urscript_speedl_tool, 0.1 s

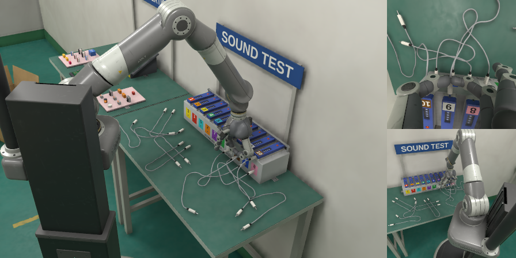R 193 1006 1285, 6 100 -7, -57 9 82, 0, tips 0 -14 158, 30 100 174, 0 8 160, -30 100 174. Base. Camera 1912, 1 57 82, 100 -1 0

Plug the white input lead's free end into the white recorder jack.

speedl(in_tool([-0.005, -0.001, -0.028, -0.02, -0.09, -0.08]), a=5)
rq_move(254)
set_thumb([0.000, 0.000, 0.000])
set_index([0.000, 0.000, 0.000])
set_middle([0.000, 0.000, 0.000])
set_ring([0.000, 0.000, 0.000])
set_base([0.000, 0.000, 0.00])
